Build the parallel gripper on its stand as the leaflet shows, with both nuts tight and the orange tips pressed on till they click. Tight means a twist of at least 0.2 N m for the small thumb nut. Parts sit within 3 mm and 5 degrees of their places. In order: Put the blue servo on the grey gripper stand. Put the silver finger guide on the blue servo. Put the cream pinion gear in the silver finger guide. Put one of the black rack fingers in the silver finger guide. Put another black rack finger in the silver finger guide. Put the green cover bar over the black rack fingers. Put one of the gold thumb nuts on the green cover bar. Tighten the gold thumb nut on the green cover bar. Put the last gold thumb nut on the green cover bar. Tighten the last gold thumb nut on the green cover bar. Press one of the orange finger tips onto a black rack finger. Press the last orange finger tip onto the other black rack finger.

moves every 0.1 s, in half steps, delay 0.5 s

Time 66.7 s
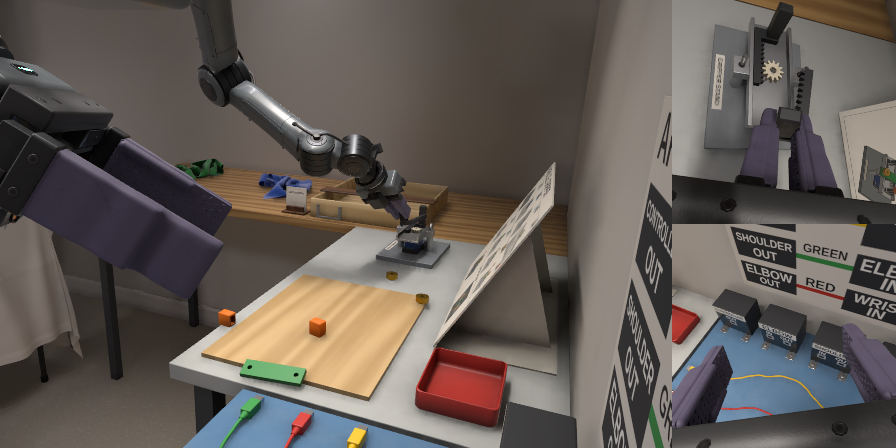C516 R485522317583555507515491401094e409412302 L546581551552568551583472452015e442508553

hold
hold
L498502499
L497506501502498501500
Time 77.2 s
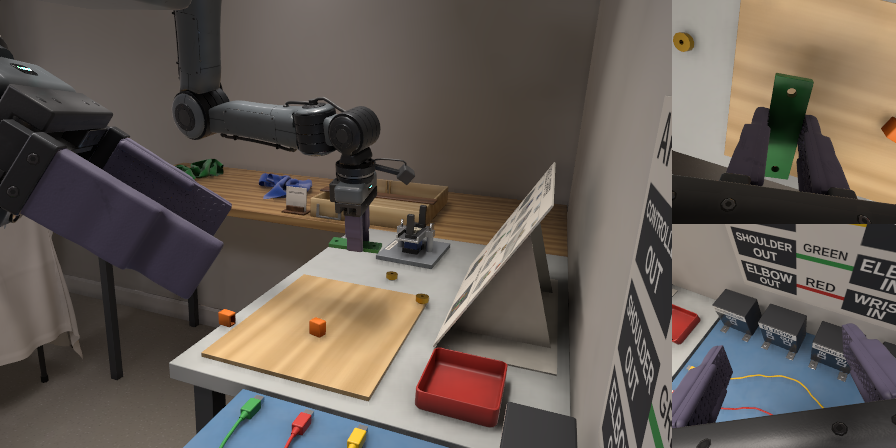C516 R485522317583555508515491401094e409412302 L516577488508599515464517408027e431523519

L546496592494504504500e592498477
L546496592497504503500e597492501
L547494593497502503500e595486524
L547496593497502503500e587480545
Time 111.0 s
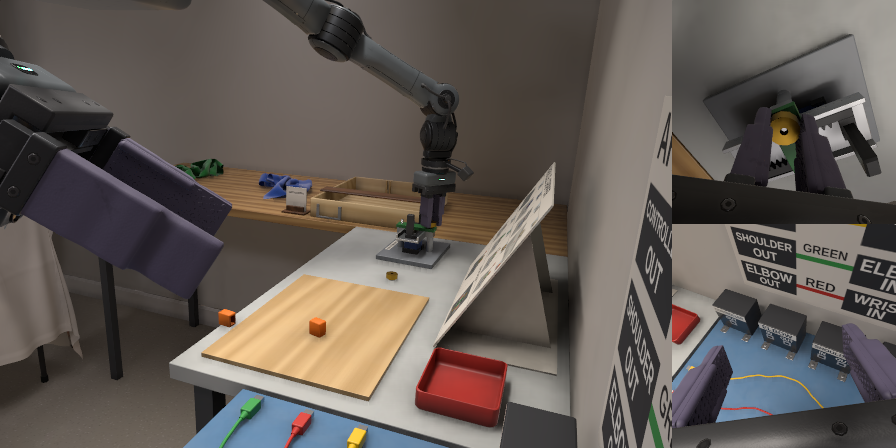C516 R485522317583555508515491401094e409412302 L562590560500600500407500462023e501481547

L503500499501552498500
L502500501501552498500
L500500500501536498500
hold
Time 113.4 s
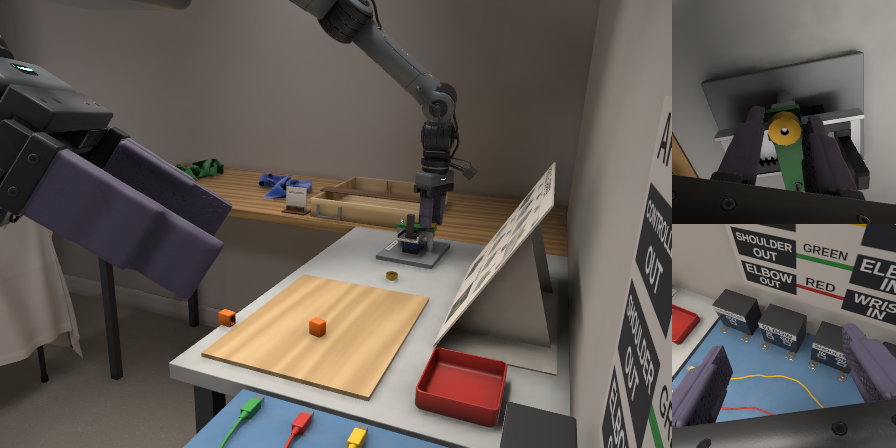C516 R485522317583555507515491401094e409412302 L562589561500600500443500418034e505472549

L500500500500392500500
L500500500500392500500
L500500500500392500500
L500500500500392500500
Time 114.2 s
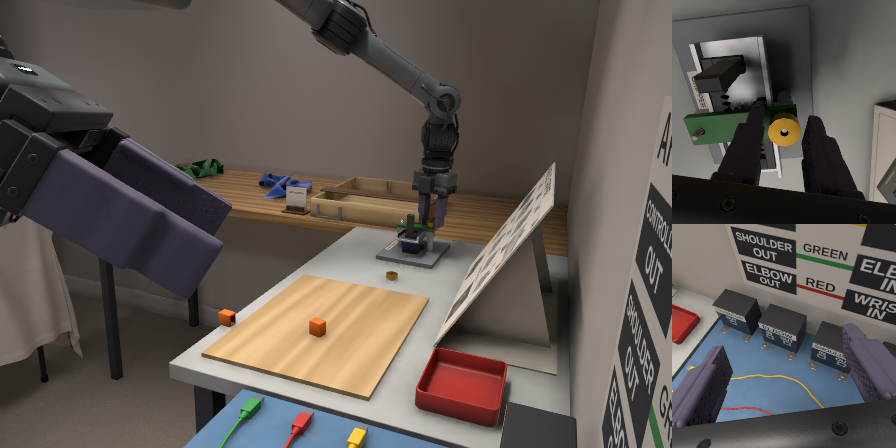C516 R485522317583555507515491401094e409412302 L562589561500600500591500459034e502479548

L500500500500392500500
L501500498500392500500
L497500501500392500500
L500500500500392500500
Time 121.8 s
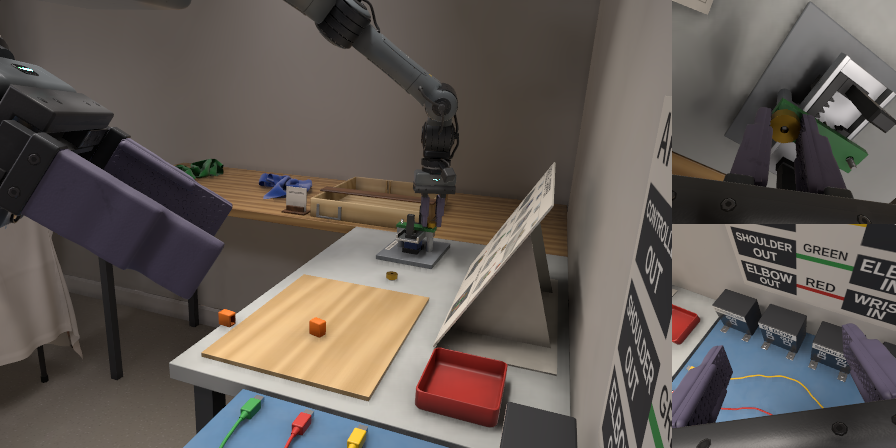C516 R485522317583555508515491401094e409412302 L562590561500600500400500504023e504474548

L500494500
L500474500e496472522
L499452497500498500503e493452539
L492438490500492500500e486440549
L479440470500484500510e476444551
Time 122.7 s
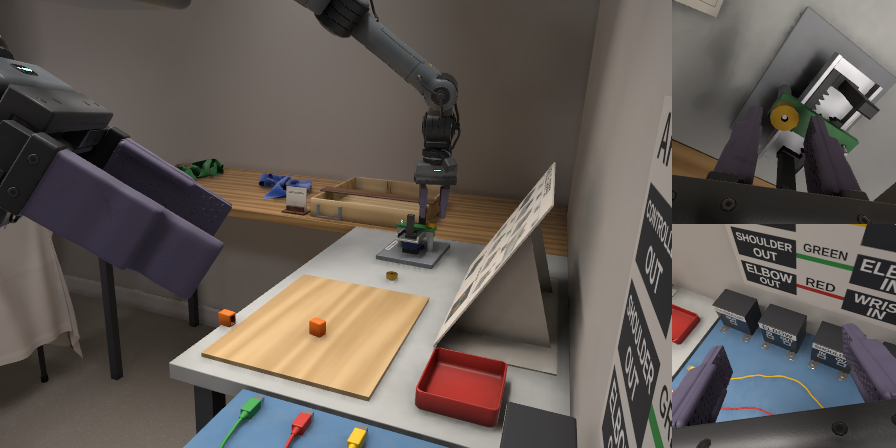C516 R485522317583555508515491401094e409412302 L562580559501600500400501501038e503465556

L440524415500466500500
L442534416497468501500
L449550425497470501500
L459564441500472500500
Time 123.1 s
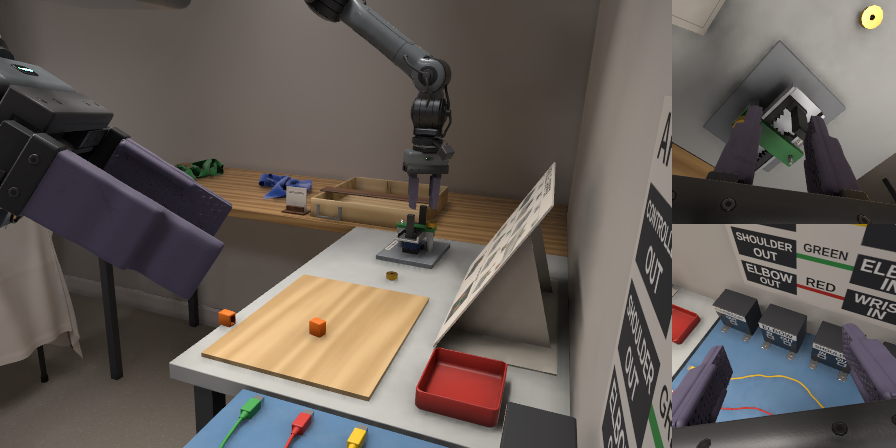C516 R485522317583555508515491401094e409412302 L549577542500600500402501478047e496460564

L475572464500478500500
L492570485500484500500
L499556497500490500500
L500538500
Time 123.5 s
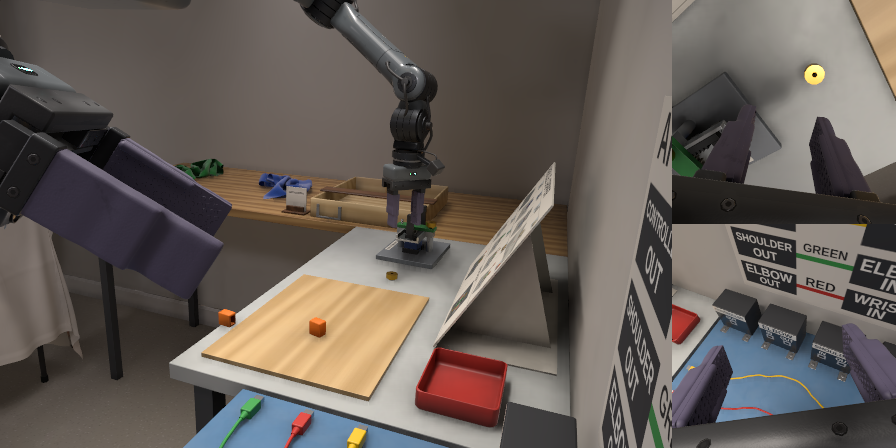C516 R485522317583555507515491401094e409412302 L537586525500600500411500455048e496465562

L499520502500498500500
hold
hold
L500502500
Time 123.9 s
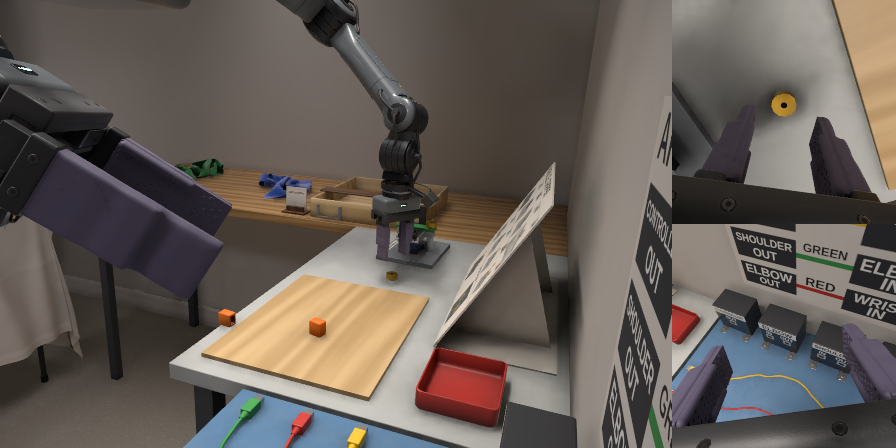C516 R485522317583555507515491401094e409412302 L535599521500600500416500446048e498475556

L502516501
L503530499e508512482
L501532498
L503524499
L497514501
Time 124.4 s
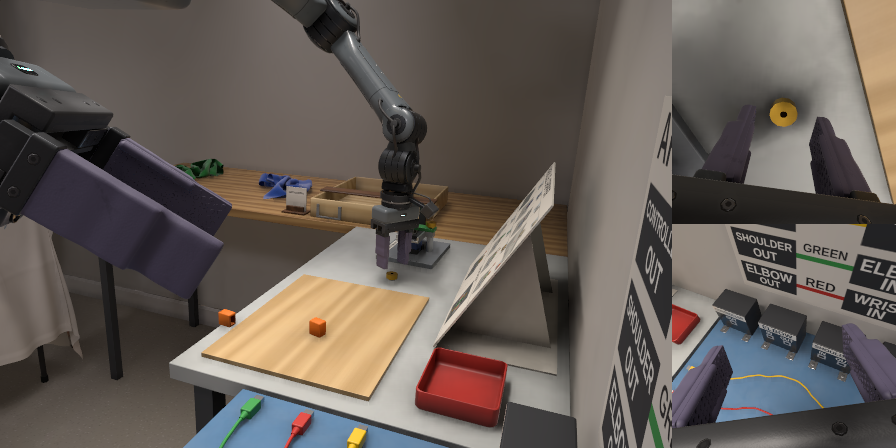C516 R485522317583555507515491401094e409412302 L535601521500600500416500445048e498476555

hold
L502500501
L502500501499500497460
L500500500498500499460
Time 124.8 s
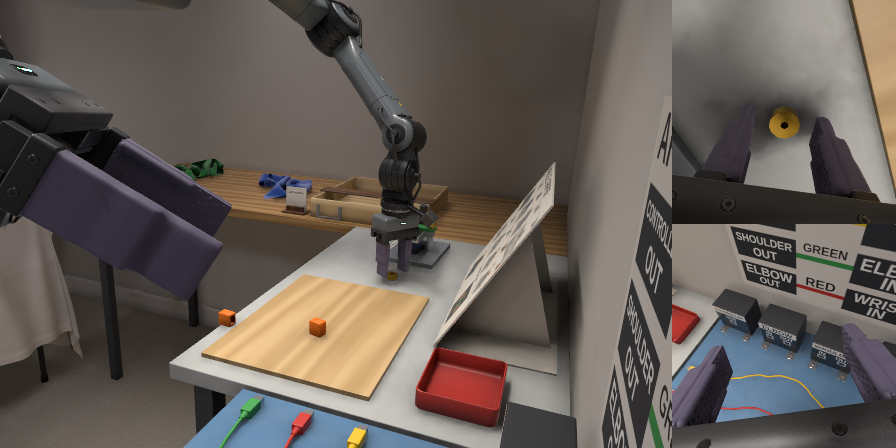C516 R485522317583555507515491401094e409412302 L535608521500600500416500445048e499480551

L500500500500500500460
hold
L500500500500500500460
L499500502500500500470
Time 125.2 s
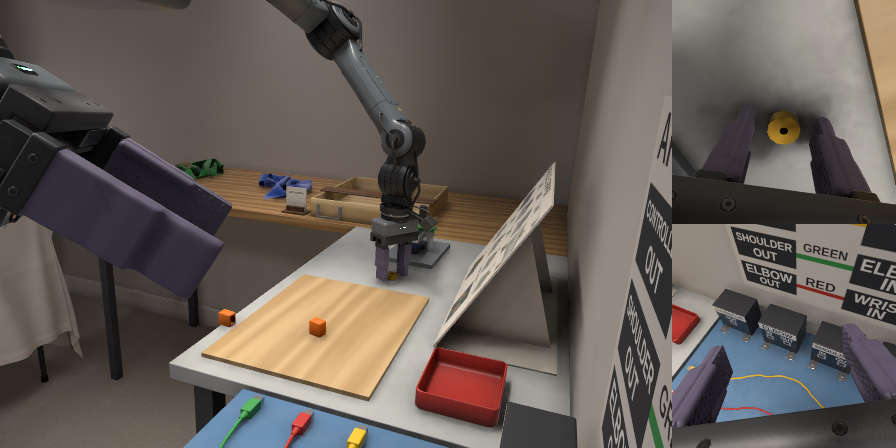C516 R485522317583555507515491401094e409412302 L535608521500600500416500445048e499480551

hold
L500500500
hold
hold
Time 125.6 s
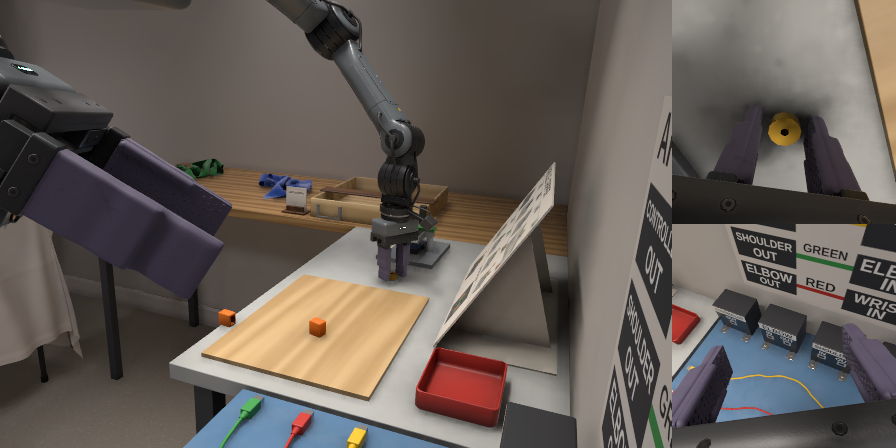C516 R485522317583555507515491401094e409412302 L535608521501600500416500445025e499480551

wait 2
L500484500
L500464500
L502442501500494500500
L500426500500488500500
L500410504499480502500
L504402515499474502500
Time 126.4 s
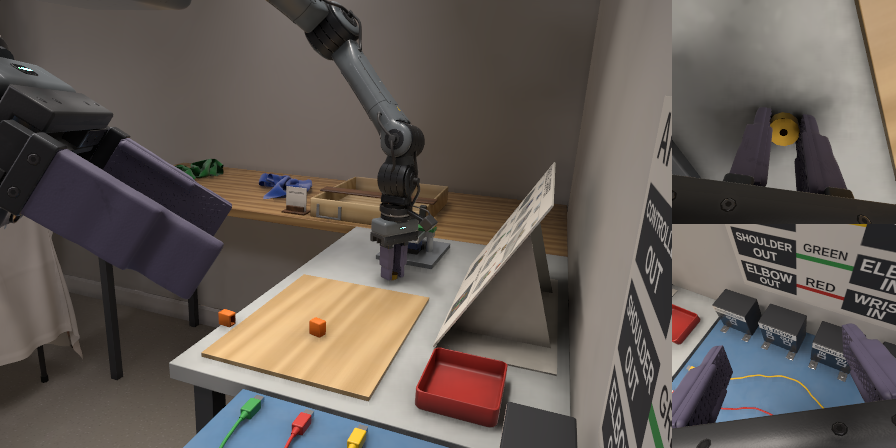C516 R485522317583555507515491401094e409412302 L535607521501600500416500445024e499479552

L510408540502470501500
L515424567502466501500
L519446588499462502500
L523464599499462502500
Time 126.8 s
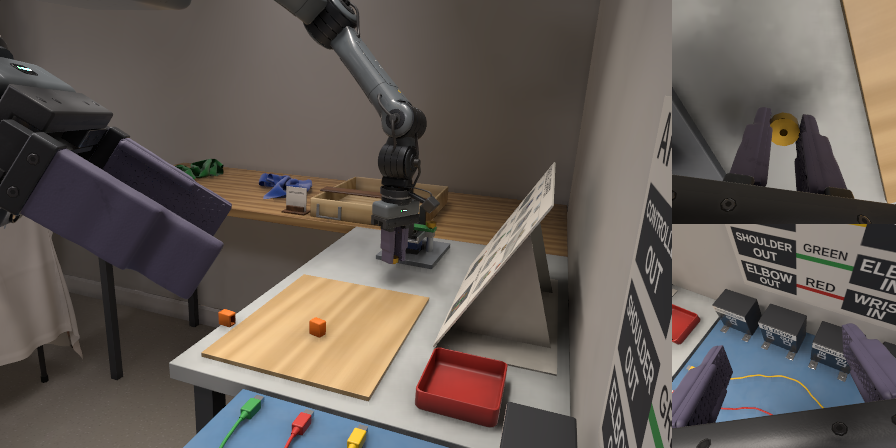C516 R485522317583555508515491401094e409412302 L535591522501600500422501438024e496470560

L522478605500462500500
L524488606501464498500
L524502606500466500500
L523516599500468500500
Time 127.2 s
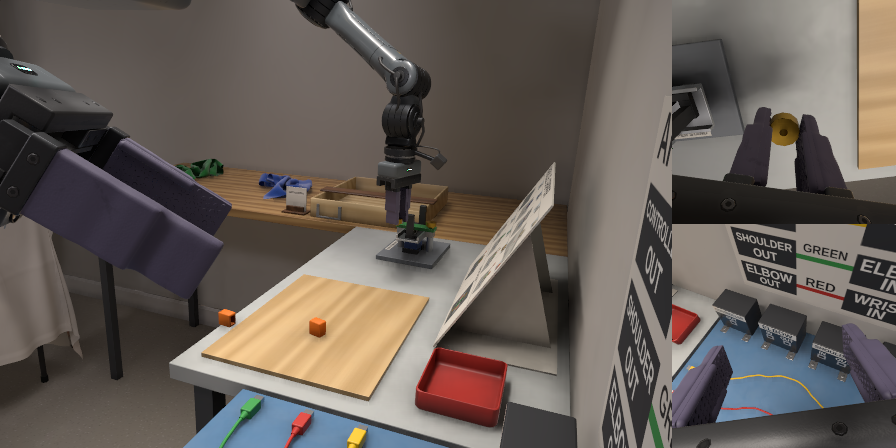C516 R485522317583555508515491401094e409412302 L538574535501600500440500420024e490460569

L516540569501476498500
L509560537503482499500
L503558512502488501500
L501542503500486500500
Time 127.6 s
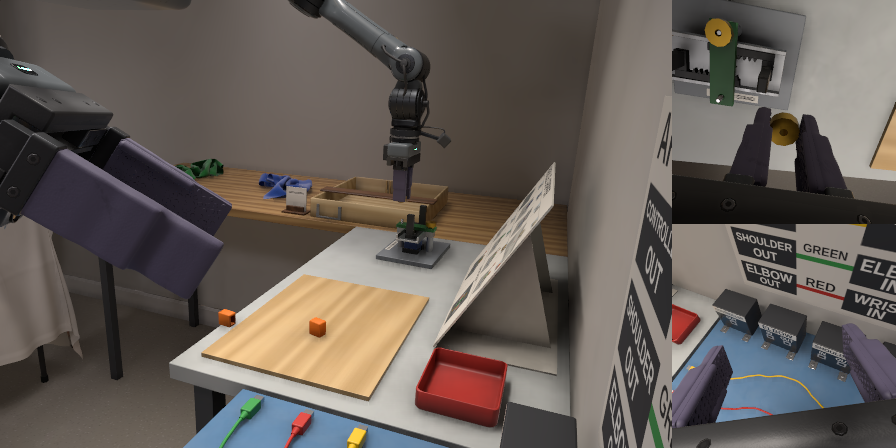C516 R485522317583555508515491401094e409412302 L543571555500600500461500408024e486457572

L500522500501452498500
L498508499501414498500e498506499
L500500500500398500500
L503498499500396500500
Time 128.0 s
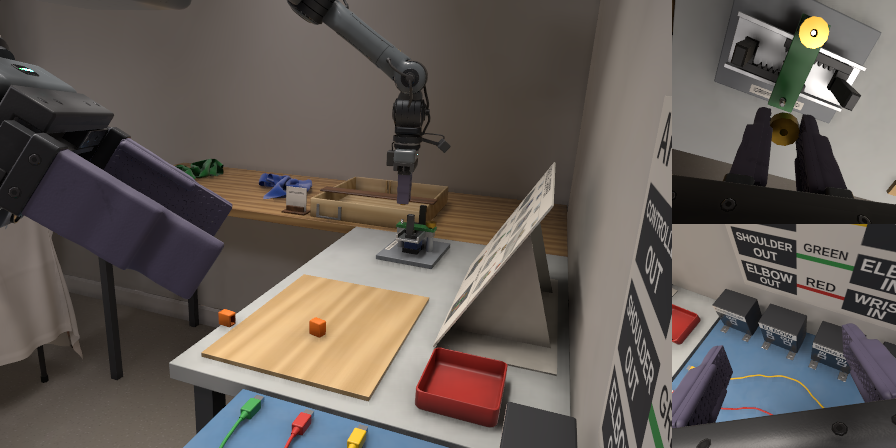C516 R485522317583555507515491401094e409412302 L546582568500600500479500402024e489464568

L500500500500394500500
L498500499500394500500
L500500500500394500500
L500500500500394500500
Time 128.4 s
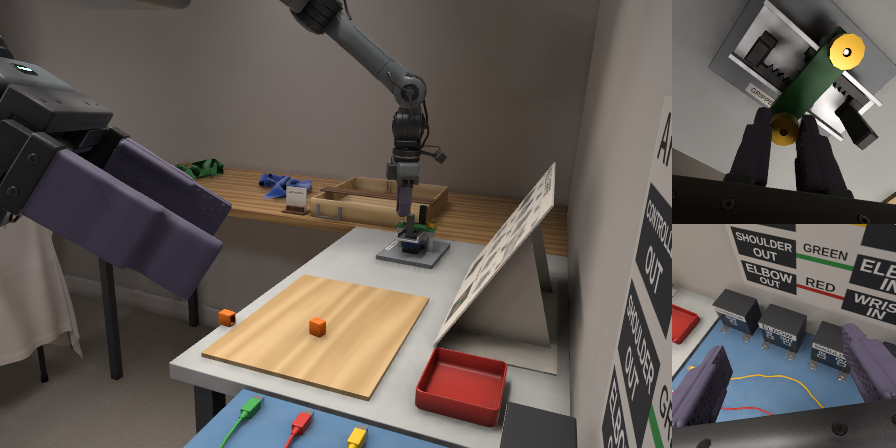C516 R485522317583555507515491401094e409412302 L546585569500600501524501403024e489466567

L499500502500394500500
L500500500500394500500
L500500500500394500500
L500500500500394500500
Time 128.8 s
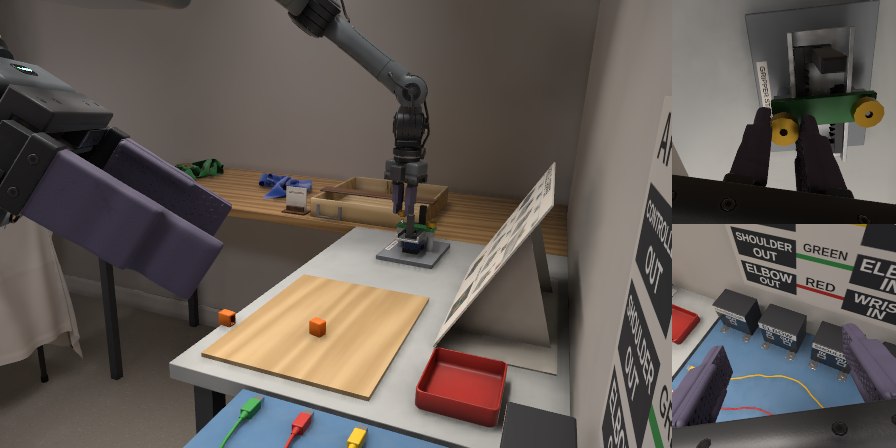C516 R485522317583555507515491401094e409412302 L546585568500600501587500450024e488469567

L500500500500394500500e496506500
L500500500500394500500
L501498498501394498500
L498500499500394500500
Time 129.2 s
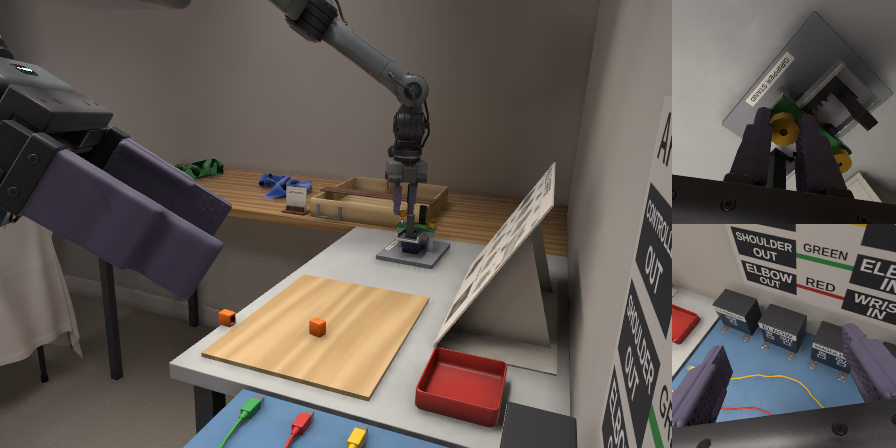C516 R485522317583555507515491401094e409412302 L546585568500600501593500538024e486472567

L500500500500394500500
L502500501500394500500
L500500500498394499500
L498500499500394500500
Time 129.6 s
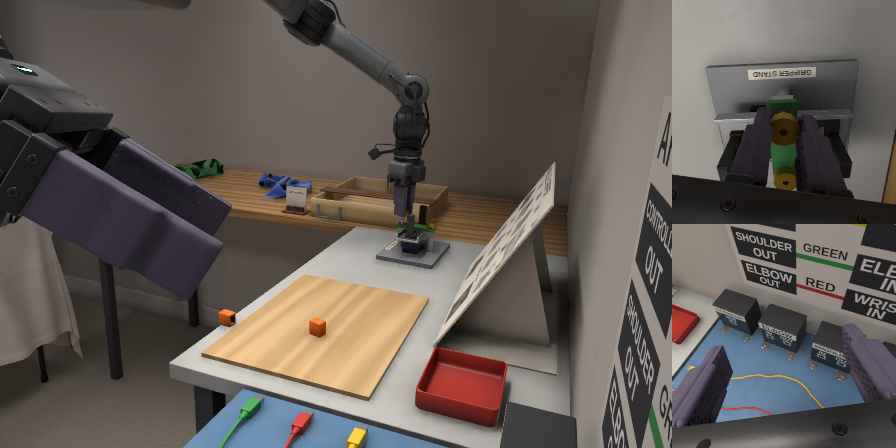C516 R485522317583555507515491401094e409412302 L546585568500600501536500593024e485474567

L500500500500394500500
L502500501501394498500e494508499
L499500502501394498500
L500500500500400500500
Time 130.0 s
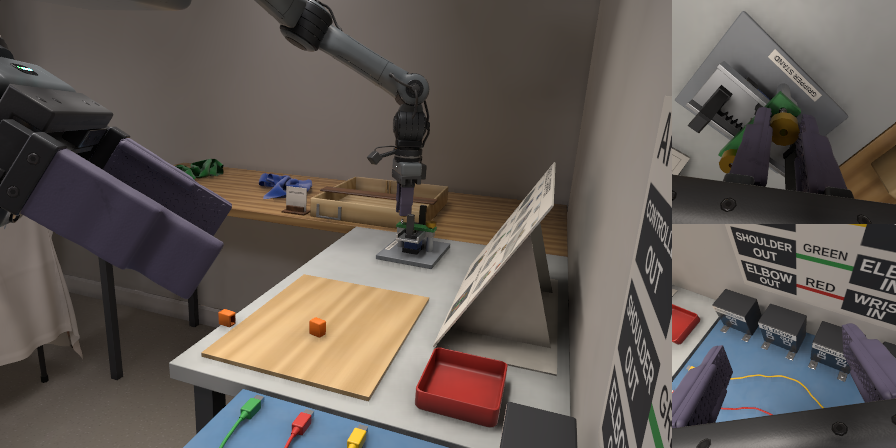C516 R485522317583555507515491401094e409412302 L546585568500600500467500594024e483477566

L501500498500424500500
L503498497501450498500e485532489
L503500499500462500500e474554475
L497502501500462500500e475560469
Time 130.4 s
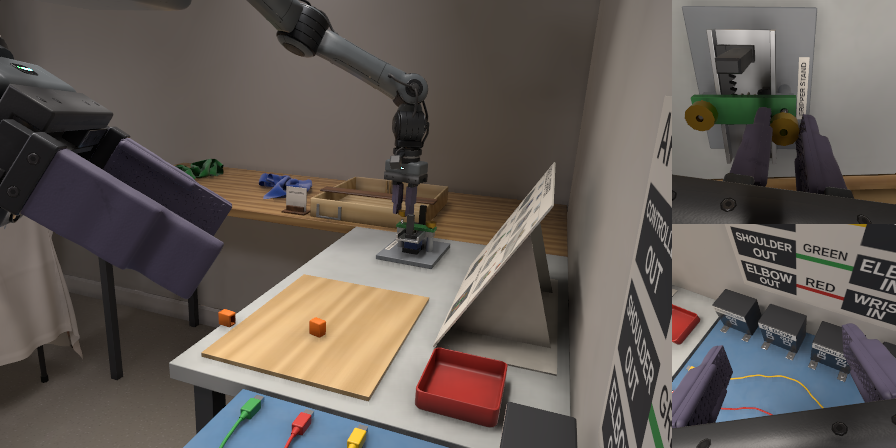C516 R485522317583555507515491401094e409412302 L546585569500600500405500531024e482479566

L499500502500464500500e478556466
L501500503500462500500e483558457
L500500500500454500500
L500500500501448498500
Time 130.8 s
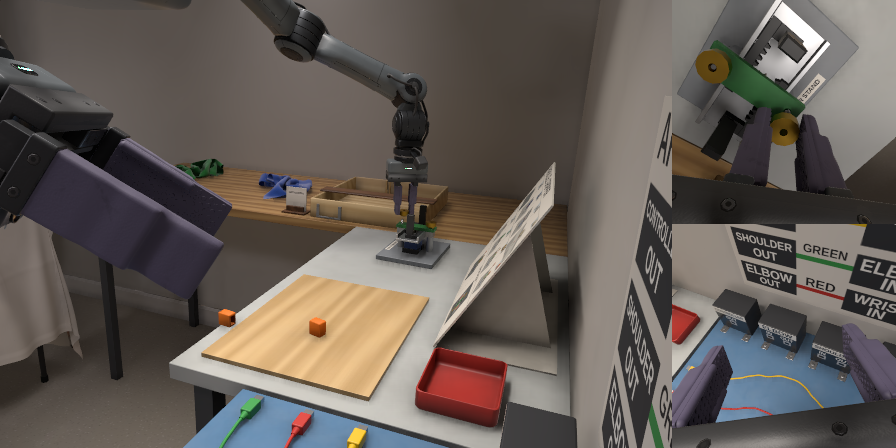C516 R485522317583555507515491401094e409412302 L546585568501600500401501486024e479487563

L502500501501446498500
L502500501502438501500
L504500502502418501500
L502500501503400499500
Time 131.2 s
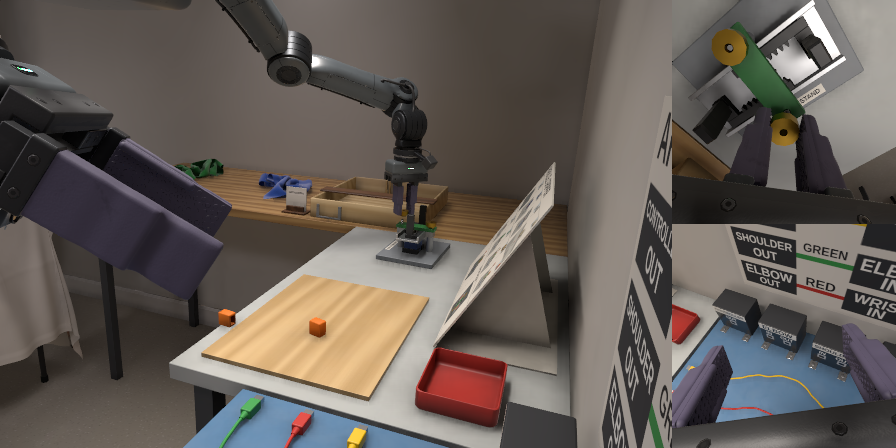C516 R485522317583555507515491401094e409412302 L546585568500600500408500461024e475500554

L500498500503394499500
L502496501503394499500
L505496503503396499500
L505496503503398499500
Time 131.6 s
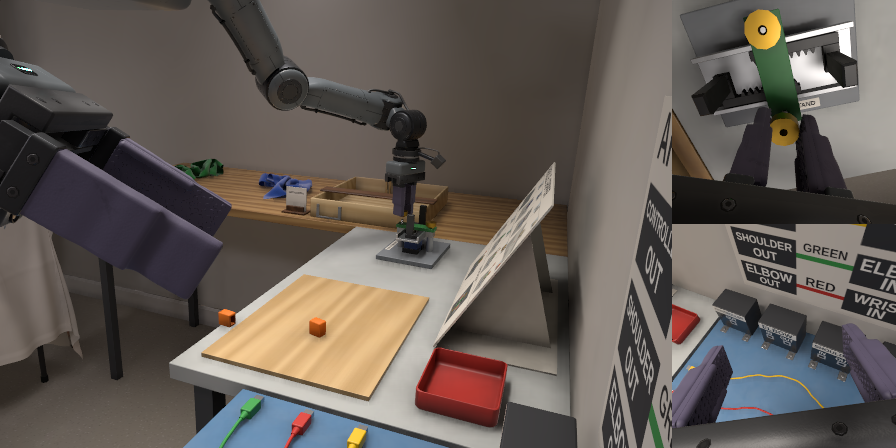C516 R485522317583555507515491401094e409412302 L546585568500600500443500418024e472511537

L506494501503400499500
L508494502504400500500
L505496503504396500500
L507494503504394500500
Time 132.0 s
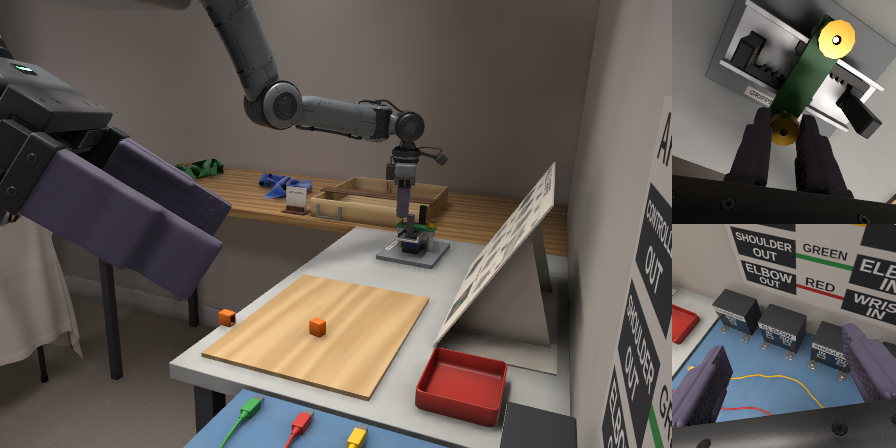C516 R485522317583555507515491401094e409412302 L545586568500600499519499402024e469518522

L506494505504394500500
L506494507504398502500
L504494506502412501500
L505494504502428501500e587436479
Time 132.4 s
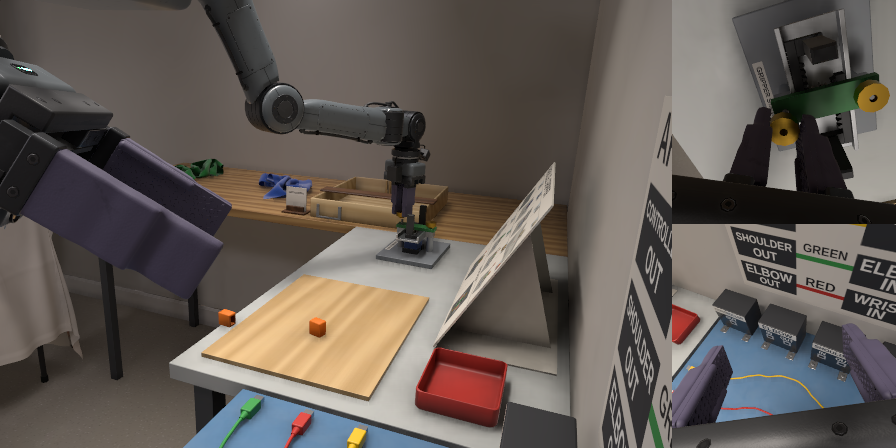C516 R485522317583555507515491401094e409412302 L545585568500600499583499444024e475517517

L503494503503436503500
L503494503503440503500e583418488
L499494506503440503500e579410495
L500492504501442503500e570404506
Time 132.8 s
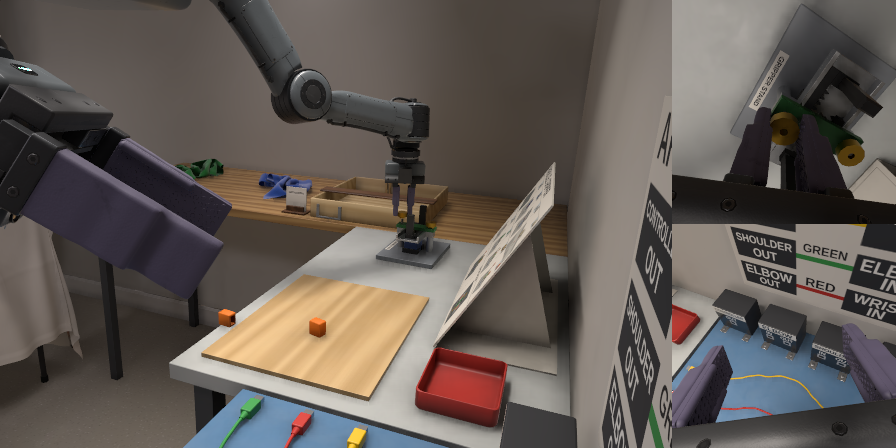C516 R485522317583555507515491401094e409412302 L546585568501600500600499508024e492508512

L501494503501448503500e555410515
L500496500501468503500
hold
hold
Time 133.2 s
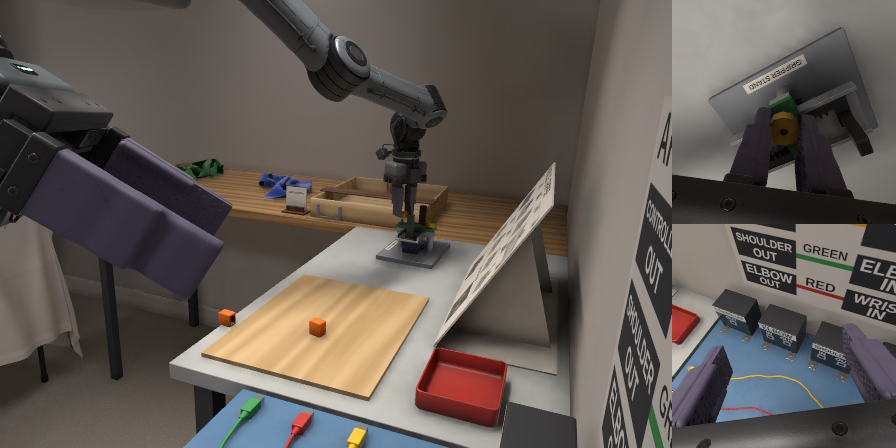C516 R485522317583555507515491401094e409412302 L546586568501600500584499554024e509492509

hold
hold
hold
L499498502
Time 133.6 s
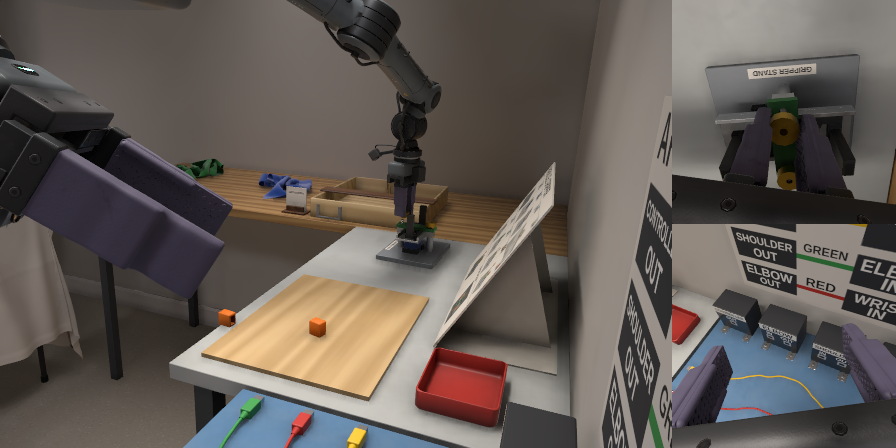C516 R485522317583555507515491401094e409412302 L546585568500600500564500577024e516481511

hold
L499498502
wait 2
Le504492502
L500504500
